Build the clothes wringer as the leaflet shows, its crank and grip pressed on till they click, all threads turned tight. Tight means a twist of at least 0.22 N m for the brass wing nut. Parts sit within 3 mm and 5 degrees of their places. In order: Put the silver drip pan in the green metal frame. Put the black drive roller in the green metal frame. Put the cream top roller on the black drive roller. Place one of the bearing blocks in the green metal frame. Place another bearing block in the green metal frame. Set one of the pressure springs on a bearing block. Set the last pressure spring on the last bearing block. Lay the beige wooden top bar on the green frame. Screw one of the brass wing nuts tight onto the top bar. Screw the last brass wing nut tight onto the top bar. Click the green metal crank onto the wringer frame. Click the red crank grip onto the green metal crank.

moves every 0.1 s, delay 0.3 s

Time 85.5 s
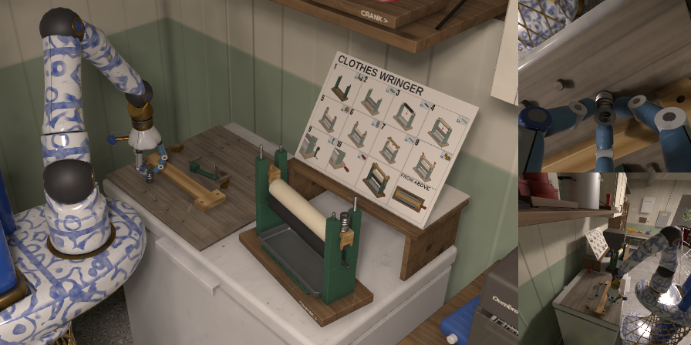C534 R411769647499600502531499595020t500483646i516509647m484509647e382643603

Rt500504498i494496497m506497497
Ri494497497m505497497
hold
hold
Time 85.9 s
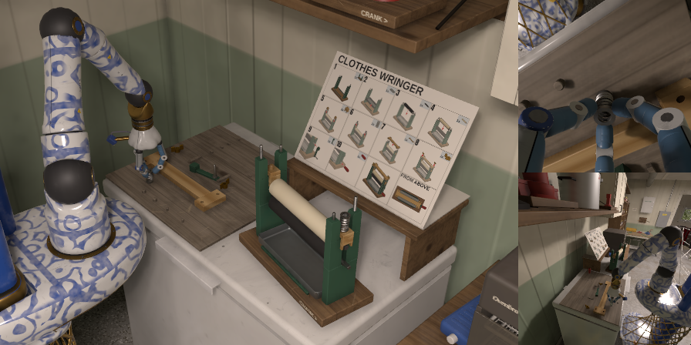C534 R411769647499600502531499595018t500483646i515508647m485509646e382643603

R503485498500499500500t500504498
R507469495500497500500
R517459486500494500500e503481471
R528458478499490499500
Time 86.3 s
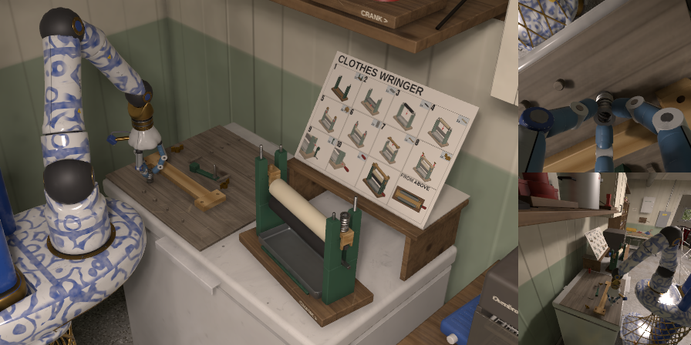C534 R411767647499600502530499595018t500484646i514508647m485509646e382642602

R540461469499486499500
R549465463499483500500
R553466462499483500500
R553465464499484499500
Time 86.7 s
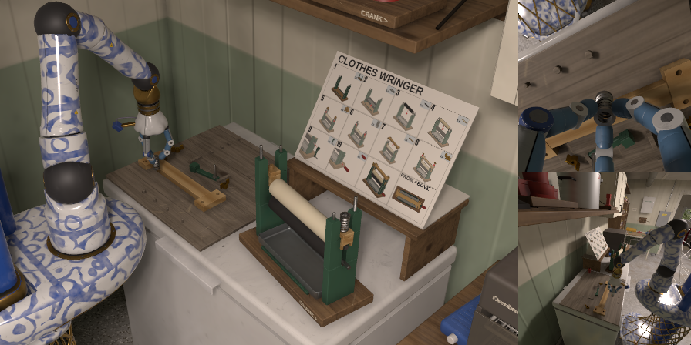C534 R422750639499600502517498599017t500484646i514508647m485509646e386634588

R553464465499485499500
R553462466499486500500
R554461468499487500500
R554461469499487499500
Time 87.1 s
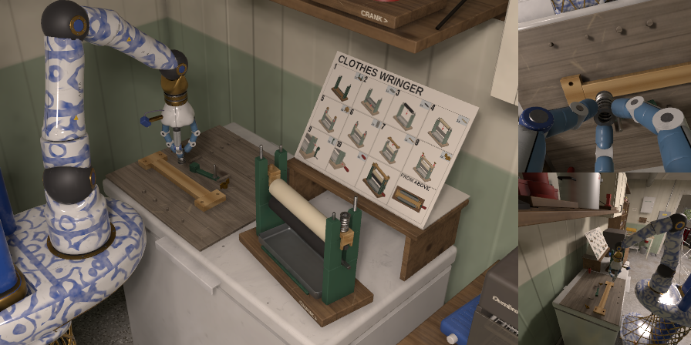C534 R444735624499600502493498600017t500484646i514508647m485509646e394630575

R554462469499487499500e513504507
R555462470499487499500
R555462470499487499500
R555464468499487499500
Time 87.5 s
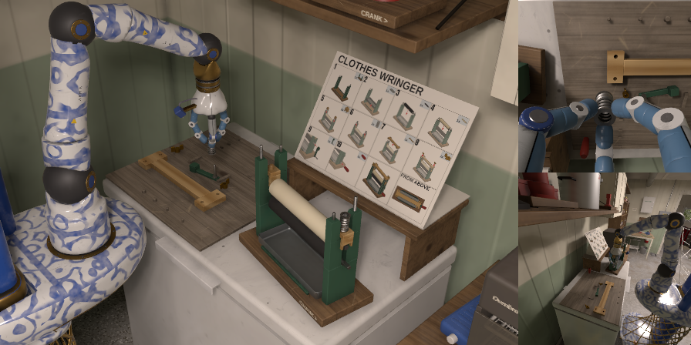C534 R466719611498600502475497597017t500484646i514508647m485509646e400630573

R551472463499487500500
R546483460499487500500
R535495461499489499500
R523503466500491499500
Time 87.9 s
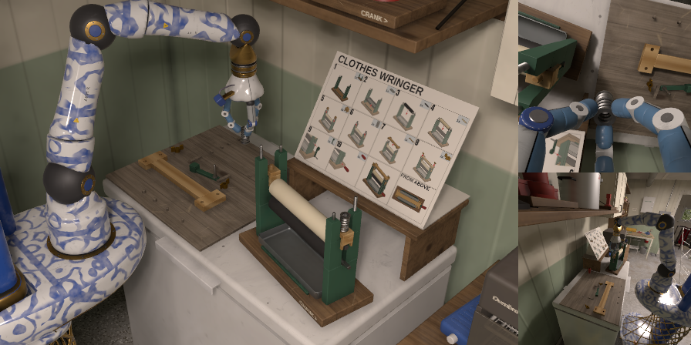C534 R488704597498600501457498590017t500484646i514508647m485509646e411634578

R511504480
hold
R500500500i496496498
hold
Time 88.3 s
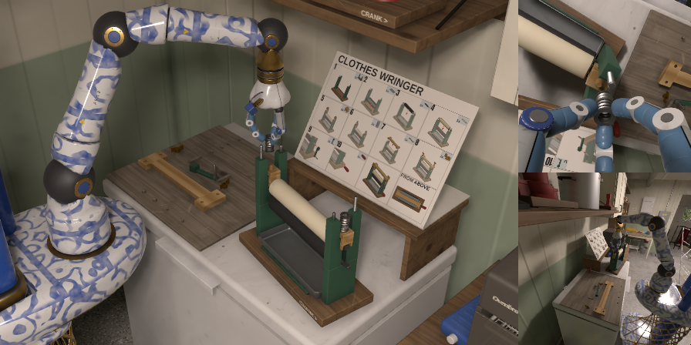C534 R499704584498600502446498584017t500484646i514508647m485509646e419636577

hold
hold
R500506500e502503505
R501512500500500501500e504504507
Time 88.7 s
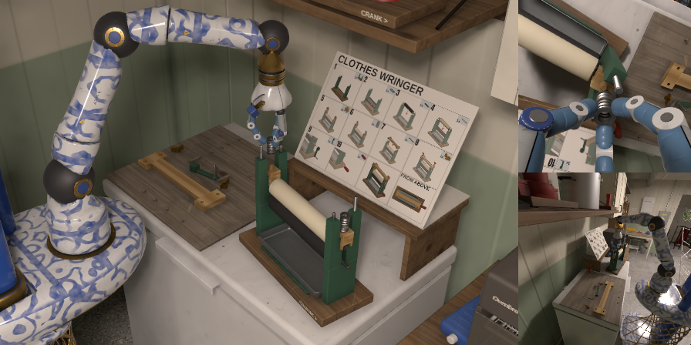C534 R499704584499600501446498584018t500484646i515508647m485509646e419636577

R501516501
R500517500500500501500
R499514499
R500510500i494498497
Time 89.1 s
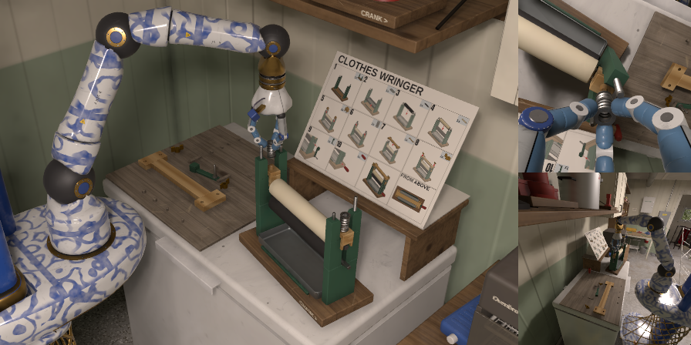C534 R499708584498600501446498584018t500484646i515508647m485509646e420637579

R501505500
R500502500
hold
hold
